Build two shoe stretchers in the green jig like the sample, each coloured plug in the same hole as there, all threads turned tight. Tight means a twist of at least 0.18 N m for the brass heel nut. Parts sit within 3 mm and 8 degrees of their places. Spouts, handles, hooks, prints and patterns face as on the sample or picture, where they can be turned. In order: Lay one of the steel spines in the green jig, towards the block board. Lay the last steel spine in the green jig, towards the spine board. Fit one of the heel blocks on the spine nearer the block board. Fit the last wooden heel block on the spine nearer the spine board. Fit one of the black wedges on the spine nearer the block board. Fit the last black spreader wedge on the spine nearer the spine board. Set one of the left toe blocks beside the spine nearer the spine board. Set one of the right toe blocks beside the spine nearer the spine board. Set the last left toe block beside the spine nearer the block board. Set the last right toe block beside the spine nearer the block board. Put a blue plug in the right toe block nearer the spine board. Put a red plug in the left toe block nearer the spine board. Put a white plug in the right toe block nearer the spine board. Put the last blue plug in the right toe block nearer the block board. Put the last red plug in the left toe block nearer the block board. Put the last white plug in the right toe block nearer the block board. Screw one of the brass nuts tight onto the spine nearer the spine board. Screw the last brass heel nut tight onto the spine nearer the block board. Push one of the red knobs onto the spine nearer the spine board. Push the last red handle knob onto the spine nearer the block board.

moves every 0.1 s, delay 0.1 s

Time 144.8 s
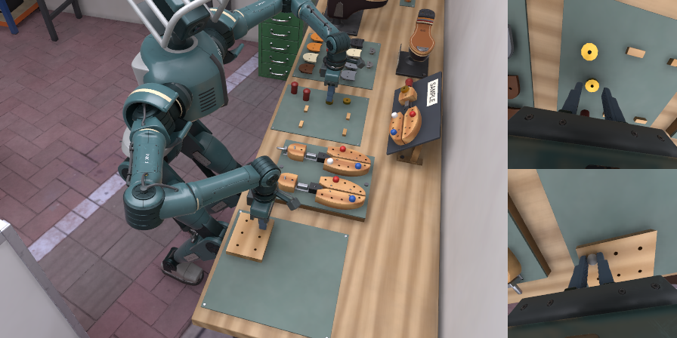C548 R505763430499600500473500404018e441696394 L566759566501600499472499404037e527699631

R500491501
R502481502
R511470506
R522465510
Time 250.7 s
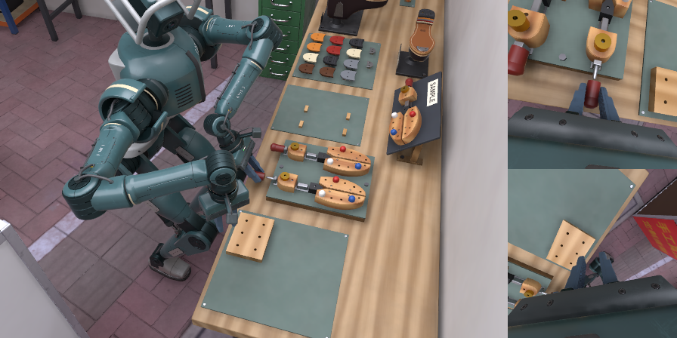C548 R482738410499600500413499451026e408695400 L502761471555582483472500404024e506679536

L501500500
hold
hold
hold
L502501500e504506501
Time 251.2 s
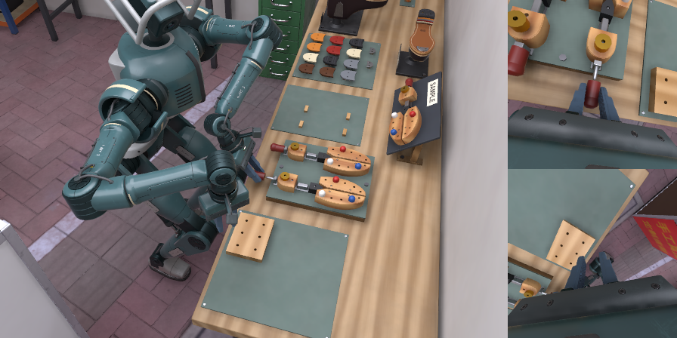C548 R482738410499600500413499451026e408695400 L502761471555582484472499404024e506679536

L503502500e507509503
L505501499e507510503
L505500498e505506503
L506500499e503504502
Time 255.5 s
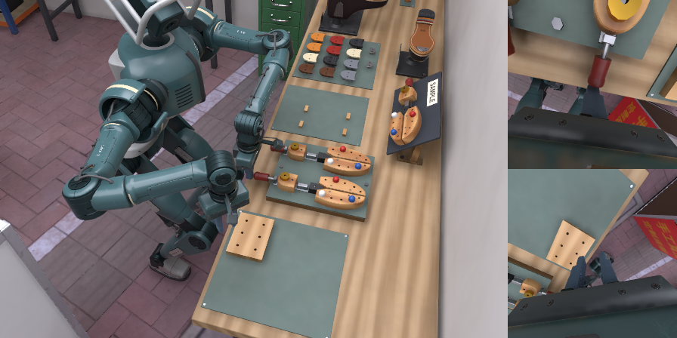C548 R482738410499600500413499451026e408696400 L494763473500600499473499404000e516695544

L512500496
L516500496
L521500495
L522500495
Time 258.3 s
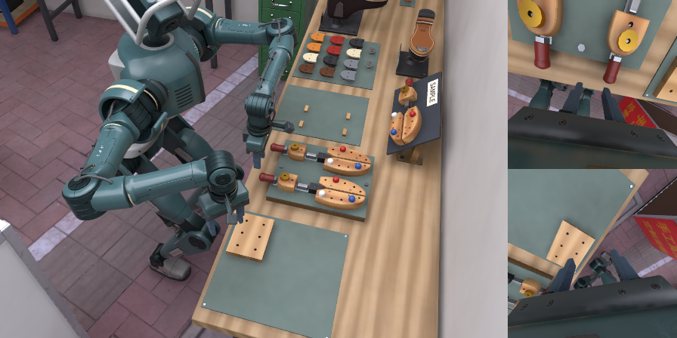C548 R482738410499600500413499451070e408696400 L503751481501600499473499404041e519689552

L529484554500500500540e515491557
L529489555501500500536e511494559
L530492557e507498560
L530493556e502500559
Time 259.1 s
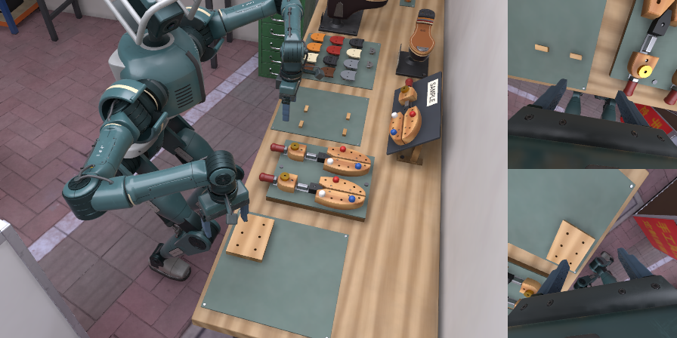C548 R482738410499600500413499451090e408696400 L527741529501600499473499404090e524686602

L530493555
L528493553e482505541
L526494549e482504535
L520496537e486504525
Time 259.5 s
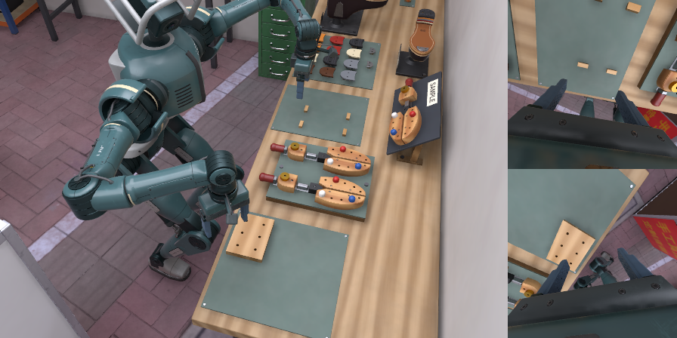C548 R482738410499600500413499451090e408696400 L541738556501600499473499404090e515690627

L513498524
L506499511
hold
hold
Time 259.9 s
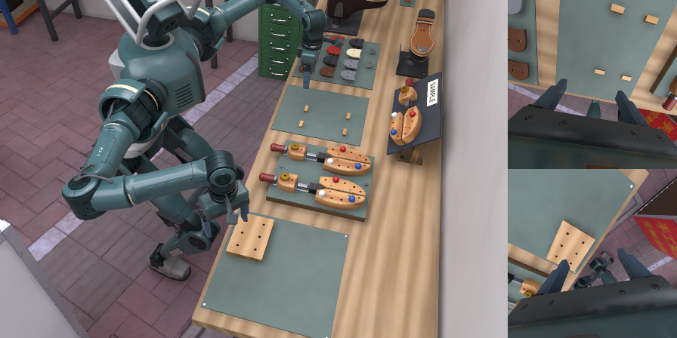C548 R482738410499600500413499451090e408696400 L544737562501600499473500404090e512691630

hold
hold
hold
hold
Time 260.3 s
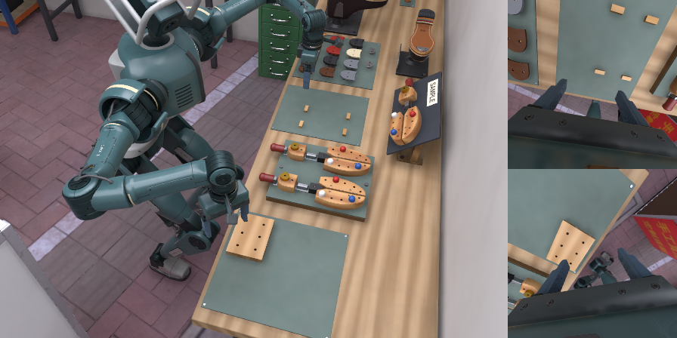C548 R482738410499600500413499451090e408696400 L544737562501600500473500404090e512691630

hold
hold
hold
hold
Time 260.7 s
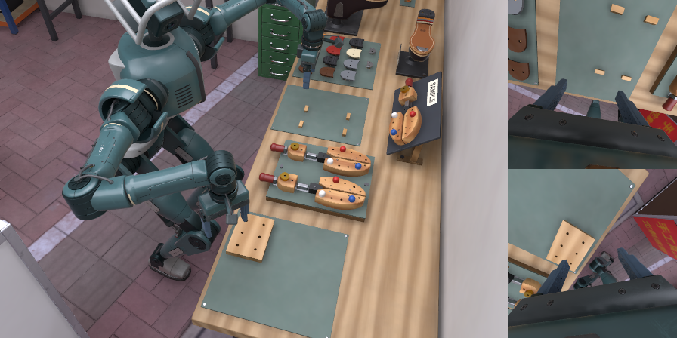C548 R482738410499600500413499451090e408696400 L544737562501600500473500404090e512691630

done
